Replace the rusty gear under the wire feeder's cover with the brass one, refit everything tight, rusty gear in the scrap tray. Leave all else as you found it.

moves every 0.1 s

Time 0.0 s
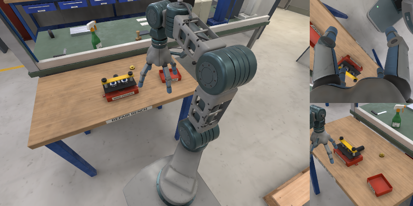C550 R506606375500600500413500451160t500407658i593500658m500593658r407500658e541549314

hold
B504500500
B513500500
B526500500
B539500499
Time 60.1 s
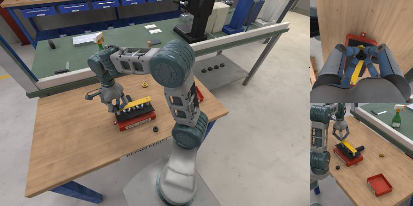C550 R452640359500600500500500600022t500480657i520500657m500521658r479500657e514554327

R500499501500443500500e501504501
R500499501500443500500
R500499501500444500500
R500499501500444500500
R500499501500443500500
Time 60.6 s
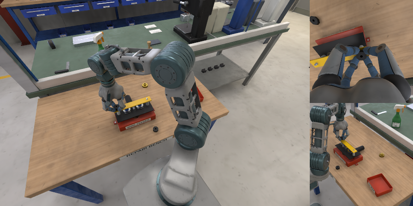C550 R452639359500600500420500559022t500480657i520500657m500521658r479500657e514555327

R500499501500443500500
R499499501500443500500
R499499501500444500500
R499499500500444500500
R499499500500443500500
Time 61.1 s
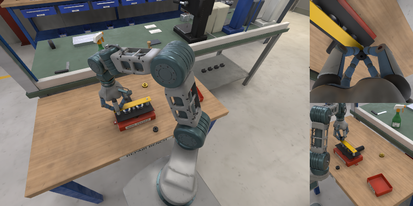C550 R452639359500600500413500451022t500480657i520500657m500521658r479500657e514555327

R499499500500443500500e500503500
R499499500501443500500
R500499500501443500500
R500499500500443500500
R500499500500443500500
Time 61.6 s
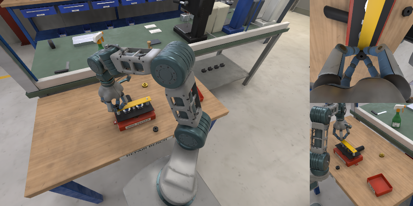C550 R452639359500600500499500400022t500480657i520500657m500521658r479500657e514555327

R500499500500444500500
R500499499500444500500
R500499499500447500500e503503499
R500499500500466500500e503508500
R500499500500487500500
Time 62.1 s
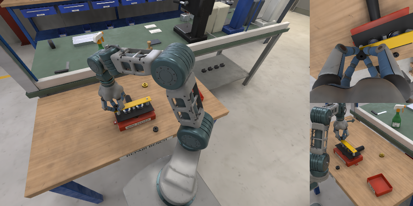C550 R452639359500600500578500437022t500480657i520500657m500521658r479500657e514557327

Re504513497
Re504516495
Re504517495
Re504518495
Re504518495
Re504519495
Re504519495
R500499499500499501500t500521489i469500481m500468480r530500481
R499499499500496501500t500505498i492500497m500492497r508500497
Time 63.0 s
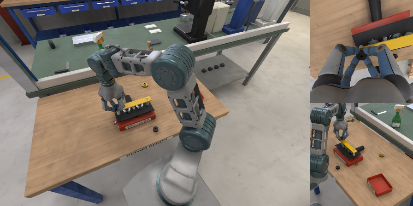C550 R452639359500600500579500439022t500480657i521500657m500521658r479500657e514557327

R500499499500496500500t500498500i502500500m500502500r498500500
R500500499500504500500t500497500i503500500m500504500r496500500
R500500499500518500500t500494499i506500499m500507499r494500499
R500500500500536500500t500490499i510500499m500510499r490500499
R500500501500549500500i509500499m500507499r493500500
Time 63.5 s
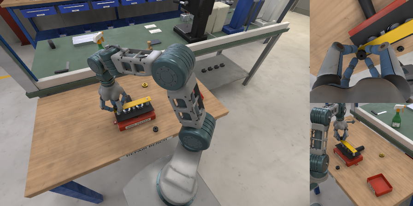C550 R452639359500600500563500422036t500473657i527500657m500528657r473500657e514557327

R501500501500554500500t500496500i505500500m500504500
R501500500500555500500i501500501r499500501
R500500500500555500500
R500500500500555500500m500499500
R500500500500555500500i499500500m500499500
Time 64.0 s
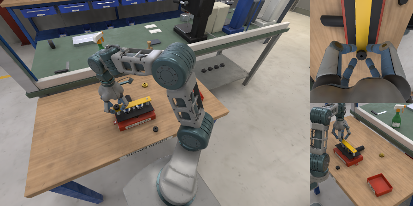C550 R452639359500600500468500405044t500469657i532500658m500532657r468500658e515556326

R500500500500555500500
R500500500499555500500
R500500500499555500500
R500500500500555500500
R500500500500556500500
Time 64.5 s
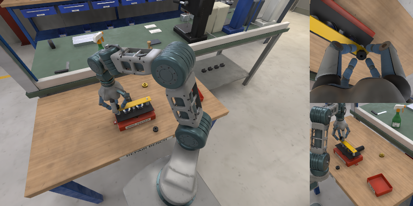C550 R452639359500600500401500488044t500469657i532500658m500531657r468500658e514555327

R500500500500556500500
R500500500500555500500
R500499500500555500500
R500500500499555500500
R500500500499555500500
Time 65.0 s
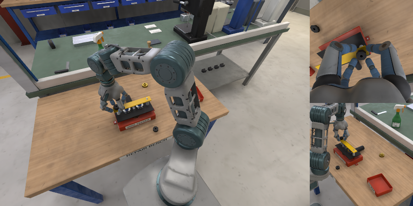C550 R452639359500600500430500572044t500469657i532500658m500531657r468500658e514554327

R500500500500555500500
R500500500500555500500
R500500500500555500500
R500500501500555500500
R500500500500555500500e506513501
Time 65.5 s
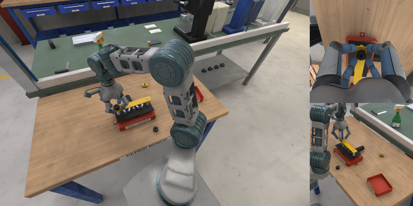C550 R452639359500600500524500597044t500469657i532500658m500531657r468500658e513554326

R500500500500555500500
R503500499500555500500t500504501i494500500m500495500r505500500
R498500500500555500500
R499500500500550500500t500504500r505500500
R501499500501533500500t500506500i494500500m500495500r505500500
